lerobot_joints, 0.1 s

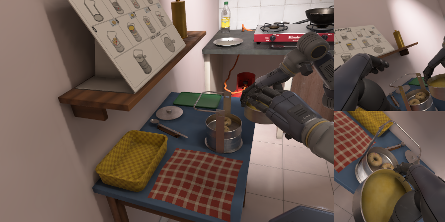R joints -85 6 39 132 -27 -103 25, 325 -36 152, 1 1 -100, 99 12 1, 96, tips 16 -23 117, 22 118 116, 4 118 118, -13 115 118, -29 110 98. L joints 36 1 30 125 103 -115 -36, 295 212 271, 34 -69 -64, -59 37 -72, 96, tips 15 12 123, 21 -106 124, 4 -106 125, -13 -107 122, -28 -104 102. Torso joints 585. Base. Camera 316 755 590, 39 -78 -50, -92 -39 -10
{"right_j1.pos": -85.1, "right_j2.pos": 5.7, "right_j3.pos": 38.6, "right_j4.pos": 132.4, "right_j5.pos": -26.8, "right_j6.pos": -103.4, "right_j7.pos": 25.0, "right_grip.pos": 100, "right_thumb_x.pos": 15.8, "right_thumb_y.pos": -23.3, "right_thumb_z.pos": 117.0, "right_index_x.pos": 21.9, "right_index_y.pos": 117.8, "right_index_z.pos": 116.1, "right_middle_x.pos": 4.1, "right_middle_y.pos": 118.0, "right_middle_z.pos": 118.5, "right_ring_x.pos": -12.7, "right_ring_y.pos": 114.7, "right_ring_z.pos": 118.1, "right_little_x.pos": -28.5, "right_little_y.pos": 110.0, "right_little_z.pos": 97.9, "left_j1.pos": 36.3, "left_j2.pos": 0.7, "left_j3.pos": 30.1, "left_j4.pos": 125.4, "left_j5.pos": 102.8, "left_j6.pos": -114.6, "left_j7.pos": -36.0, "left_grip.pos": 100, "left_thumb_x.pos": 15.0, "left_thumb_y.pos": 12.0, "left_thumb_z.pos": 123.1, "left_index_x.pos": 21.1, "left_index_y.pos": -105.7, "left_index_z.pos": 124.2, "left_middle_x.pos": 4.0, "left_middle_y.pos": -106.2, "left_middle_z.pos": 125.3, "left_ring_x.pos": -12.5, "left_ring_y.pos": -106.9, "left_ring_z.pos": 121.5, "left_little_x.pos": -28.1, "left_little_y.pos": -104.4, "left_little_z.pos": 102.2, "t1.pos": 585.3, "forward.pos": 0.0, "left.pos": 0.0, "turn_left.pos": 0.0}

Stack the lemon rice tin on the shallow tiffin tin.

{"right_j1.pos": -87.0, "right_j2.pos": 16.1, "right_j3.pos": 39.7, "right_j4.pos": 123.7, "right_j5.pos": -34.9, "right_j6.pos": -101.8, "right_j7.pos": 24.4, "right_grip.pos": 100, "right_thumb_x.pos": 10.8, "right_thumb_y.pos": -6.7, "right_thumb_z.pos": 121.7, "right_index_x.pos": 18.9, "right_index_y.pos": 100.8, "right_index_z.pos": 122.1, "right_middle_x.pos": 5.0, "right_middle_y.pos": 106.5, "right_middle_z.pos": 121.1, "right_ring_x.pos": -9.8, "right_ring_y.pos": 103.7, "right_ring_z.pos": 121.1, "right_little_x.pos": -28.5, "right_little_y.pos": 110.0, "right_little_z.pos": 97.9, "left_j1.pos": 36.3, "left_j2.pos": 0.7, "left_j3.pos": 30.1, "left_j4.pos": 125.4, "left_j5.pos": 102.8, "left_j6.pos": -114.5, "left_j7.pos": -36.0, "left_grip.pos": 100, "left_thumb_x.pos": 15.0, "left_thumb_y.pos": 12.0, "left_thumb_z.pos": 123.1, "left_index_x.pos": 21.1, "left_index_y.pos": -105.7, "left_index_z.pos": 124.2, "left_middle_x.pos": 4.0, "left_middle_y.pos": -106.2, "left_middle_z.pos": 125.3, "left_ring_x.pos": -12.6, "left_ring_y.pos": -106.9, "left_ring_z.pos": 121.5, "left_little_x.pos": -28.2, "left_little_y.pos": -104.4, "left_little_z.pos": 102.2, "t1.pos": 585.3, "forward.pos": 0.0, "left.pos": -0.1, "turn_left.pos": 0.0}
